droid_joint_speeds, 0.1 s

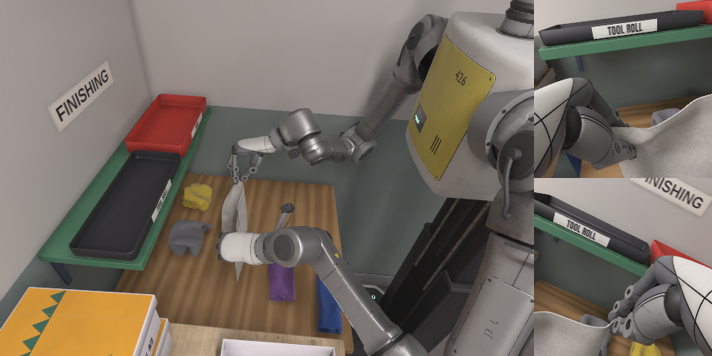R joints 11 14 -43 124 -17 -79 55, 546 -61 309, 29 20 -94, 96 -6 29, 0, tips 17 44 135, 26 54 136, 7 52 136, -11 52 131. L joints 7 34 -44 121 -2 -56 79, 534 113 235, 18 -47 -86, -98 -14 -13, 0, tips 17 -41 135, 24 -55 136, 6 -55 136, -11 -52 131. Torso joints 937. Base. Camera 437 574 885, 3 -75 -66, -100 -8 4

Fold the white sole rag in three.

[-0.08, 0.04, 0.04, -0.06, 0.04, 0.07, 0.08, 1.00, 0.000, 0.000, 0.000, 0.000, 0.000, 0.000, 0.000, 0.000, 0.000, 0.000, 0.000, 0.000, 0.11, -0.06, -0.08, 0.05, -0.18, -0.35, -0.07, 1.00, 0.000, 0.000, 0.000, 0.000, 0.000, 0.000, 0.000, 0.000, 0.000, 0.000, 0.000, 0.000, 0.003, 0.000, 0.000, 0.00]
